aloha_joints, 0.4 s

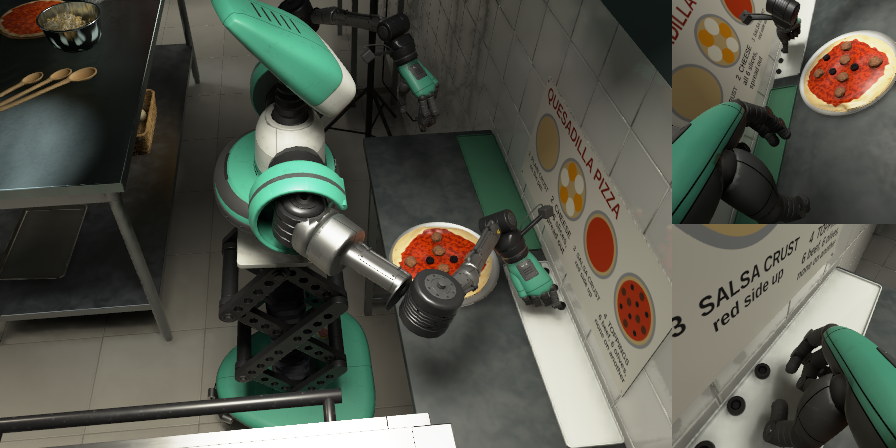R joints 82 45 -96 99 36 -88 148, 578 -236 37, 45 12 -88, 23 -97 -1, 17, tips 17 24 106, 17 70 108, 6 43 74, -10 41 66, -21 39 60. L joints 114 89 -89 139 108 -67 -3, 330 190 236, 1 1 -100, -59 81 0, 62, tips 15 -8 124, 24 -85 125, 6 -86 125, -9 -40 66, -21 -39 59. Torso joints 309. Base. Camera 32 -1015 1162, 6 68 -73, 100 -9 -1
[1.989, 1.553, -1.547, 2.417, 1.882, -1.167, -0.049, 0.65, 0.015, -0.008, 0.124, 0.024, -0.085, 0.125, 0.006, -0.086, 0.125, -0.009, -0.040, 0.066, -0.021, -0.039, 0.059, 1.431, 0.788, -1.682, 1.731, 0.623, -1.529, 2.586, 0.18, 0.017, 0.024, 0.106, 0.017, 0.070, 0.108, 0.006, 0.043, 0.074, -0.010, 0.041, 0.066, -0.021, 0.039, 0.060, 0.309, 0.000, 0.000, 0.000]

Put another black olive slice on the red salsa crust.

[1.988, 1.553, -1.548, 2.417, 1.883, -1.166, -0.050, 0.65, 0.015, -0.008, 0.124, 0.024, -0.086, 0.125, 0.006, -0.086, 0.125, -0.010, -0.040, 0.065, -0.020, -0.039, 0.059, 1.398, 0.721, -1.673, 1.541, 0.598, -1.451, 2.597, 0.18, 0.017, 0.025, 0.107, 0.017, 0.070, 0.108, 0.006, 0.043, 0.073, -0.010, 0.041, 0.066, -0.021, 0.039, 0.060, 0.310, 0.000, 0.000, 0.000]
